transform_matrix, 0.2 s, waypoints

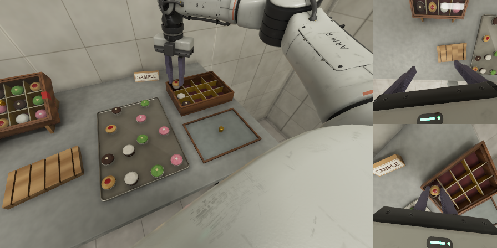R 602 -300 62, 0 0 -100, -81 -58 0, 35. L 484 290 202, 0 0 -100, 0 -100 0, 128. Head -33 49. Camera 135 -43 410, 55 -36 -76, -55 -84 0
right matrix: 0.580 -0.815 0.004 0.602 -0.815 -0.580 0.000 -0.300 0.003 -0.003 -1.000 0.062; gripper: 0.035
left matrix: 1.000 0.000 0.000 0.484 0.000 -1.000 -0.001 0.290 0.000 0.001 -1.000 0.202; gripper: 0.128
head: -0.583 0.858

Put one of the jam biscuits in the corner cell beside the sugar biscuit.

right matrix: 0.574 -0.819 -0.001 0.603 -0.819 -0.574 0.004 -0.301 -0.003 -0.002 -1.000 0.053; gripper: 0.034
left matrix: 1.000 -0.001 0.000 0.484 -0.001 -1.000 -0.001 0.290 0.000 0.001 -1.000 0.202
